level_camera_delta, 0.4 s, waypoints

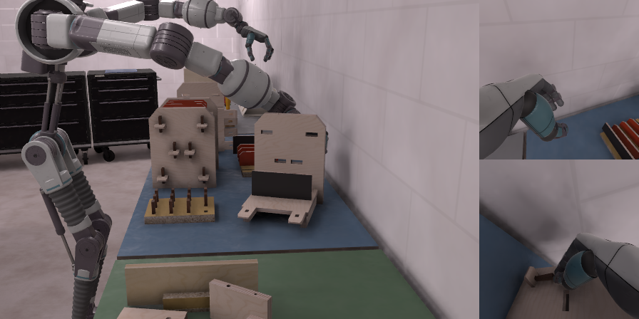R 237 439 1557, -10 74 -66, 94 -15 -31, 0, tips 21 49 153, 25 66 155, 9 54 89. L 91 149 2375, 3 88 -47, -100 1 -5, 42, tips 21 -27 153, 34 -89 154, 9 -89 154. Base. Camera 565, 0 26 96, 100 1 0

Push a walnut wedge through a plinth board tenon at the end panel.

R498509496t500504499i500496499m500500497 L500501500500500500501t500500500i500500500m500500501 B500500500
